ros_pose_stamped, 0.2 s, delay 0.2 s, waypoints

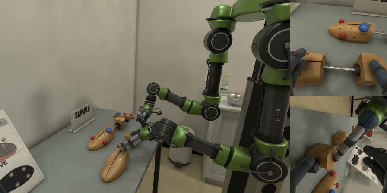R 450 -104 99, 30 86 -41, 5 41 91, 89, tips 0 -53 145, 12 53 146, -12 53 147. L 507 -5 77, 79 -25 -56, -31 -95 -1, 116, tips 0 67 145, 12 -67 147, -12 -66 146. Base. Camera 457 737 543, -3 -95 -32, -100 1 5
right_pose: {position: {x: 0.4503, y: -0.1045, z: 0.0991}, orientation: {x: 0.104, y: 0.833, z: 0.532, w: 0.116}}
right_gripper: {position: 0.0888}
right_thumb: {thumb_x: 0.0000, thumb_y: -0.0532, thumb_z: 0.1455}
right_index: {index_x: 0.0115, index_y: 0.0529, index_z: 0.1464}
right_middle: {middle_x: -0.0115, middle_y: 0.0527, middle_z: 0.1465}
left_pose: {position: {x: 0.5065, y: -0.0053, z: 0.0769}, orientation: {x: 0.871, y: -0.143, z: 0.465, w: 0.070}}
left_gripper: {position: 0.1163}
left_thumb: {thumb_x: 0.0000, thumb_y: 0.0671, thumb_z: 0.1455}
left_index: {index_x: 0.0115, index_y: -0.0666, index_z: 0.1467}
left_middle: {middle_x: -0.0115, middle_y: -0.0660, middle_z: 0.1464}
base: {forward: 0.0000, left: 0.0000, turn_left: 0.000}

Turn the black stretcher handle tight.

right_pose: {position: {x: 0.4743, y: -0.1129, z: 0.1108}, orientation: {x: 0.098, y: 0.833, z: 0.532, w: 0.115}}
right_gripper: {position: 0.0862}
right_thumb: {thumb_x: 0.0000, thumb_y: -0.0507, thumb_z: 0.1457}
right_index: {index_x: 0.0115, index_y: 0.0532, index_z: 0.1464}
right_middle: {middle_x: -0.0115, middle_y: 0.0531, middle_z: 0.1465}
left_pose: {position: {x: 0.5046, y: -0.0049, z: 0.0684}, orientation: {x: 0.873, y: -0.143, z: 0.461, w: 0.068}}
left_gripper: {position: 0.1152}
left_thumb: {thumb_x: 0.0000, thumb_y: 0.0662, thumb_z: 0.1465}
left_index: {index_x: 0.0115, index_y: -0.0669, index_z: 0.1468}
left_middle: {middle_x: -0.0115, middle_y: -0.0623, middle_z: 0.1479}
base: {forward: -0.0004, left: -0.0002, turn_left: -0.001}
